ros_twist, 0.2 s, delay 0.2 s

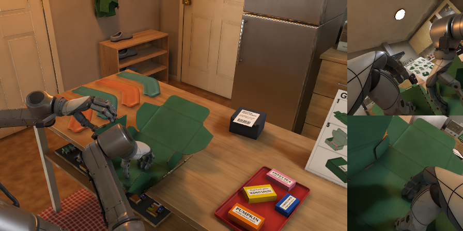R 603 -26 20, 0 15 -99, 100 9 1, 52, tips 13 17 134, 25 84 135, 7 85 135, -11 85 131. L 591 90 153, 44 -62 -65, -37 54 -76, 51, tips 13 -17 134, 25 -85 135, 6 -85 135, -11 -86 131. Base. Camera 65 -634 700, 67 55 -50, 65 -76 3

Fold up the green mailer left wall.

right_twist: {linear: {x: 0.000, y: 0.000, z: 0.000}, angular: {x: 0.00, y: 0.00, z: 0.00}}
right_gripper: {position: 0.057}
right_thumb: {thumb_x: 0.000, thumb_y: 0.000, thumb_z: 0.000}
right_index: {index_x: 0.000, index_y: 0.000, index_z: 0.000}
right_middle: {middle_x: 0.000, middle_y: 0.000, middle_z: 0.000}
right_ring: {ring_x: 0.000, ring_y: 0.000, ring_z: 0.000}
left_twist: {linear: {x: -0.025, y: 0.178, z: -0.034}, angular: {x: -0.09, y: -0.06, z: 0.65}}
left_gripper: {position: 0.052}
left_thumb: {thumb_x: 0.000, thumb_y: 0.000, thumb_z: 0.000}
left_index: {index_x: 0.000, index_y: 0.000, index_z: 0.000}
left_middle: {middle_x: 0.000, middle_y: 0.000, middle_z: 0.000}
left_ring: {ring_x: 0.000, ring_y: 0.000, ring_z: 0.000}
cmd_vel: {linear: {x: 0.000, y: 0.000}, angular: {z: 0.00}}
